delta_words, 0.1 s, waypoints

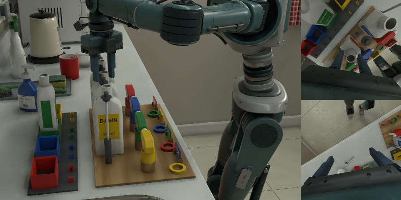R 6 251 1557, 0 100 0, -14 0 -99, 110. L -134 374 1088, 0 100 0, 75 0 66, 42. Base. Camera 569, 0 38 92, 100 0 0

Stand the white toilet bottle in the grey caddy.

R right 0 L down 2 tipaway 0 B500500500
